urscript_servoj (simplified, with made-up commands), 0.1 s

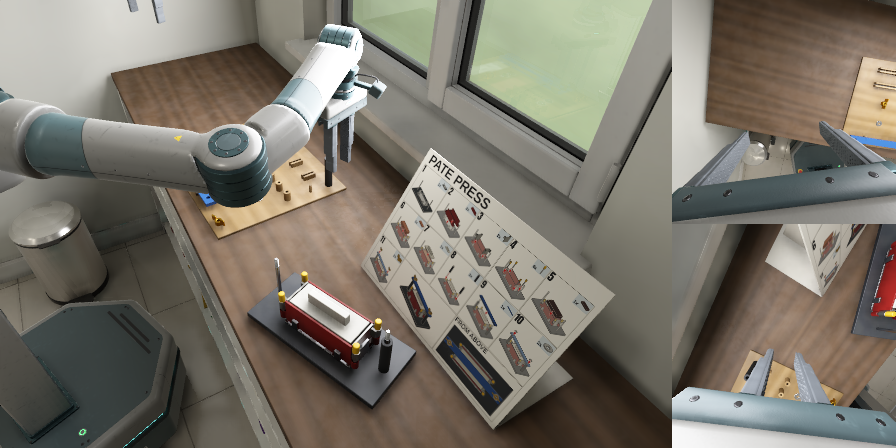R joints 86 66 -75 84 -93 101 -74, 602 -549 172, -1 0 -100, -100 -2 1, 38. L joints 109 37 -94 81 104 -99 45, 676 256 292, 0 0 -100, 0 -100 0, 128. Torso joints 660. Base. Camera -72 -1119 795, 56 48 -68, 65 -76 0
right: servoj([1.5014, 1.1502, -1.3066, 1.4662, -1.6178, 1.7689, -1.2866])
right: rq_move(178)
left: servoj([1.9004, 0.6394, -1.6439, 1.4143, 1.8116, -1.7330, 0.7861])
left: rq_move(0)
set_torso([0.660])
set_base([0.000, 0.000, 0.0000])

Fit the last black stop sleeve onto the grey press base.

right: servoj([1.5242, 0.9967, -1.3421, 1.3997, -1.6338, 1.7519, -1.1998])
left: servoj([1.9005, 0.6400, -1.6436, 1.4153, 1.8120, -1.7328, 0.7865])
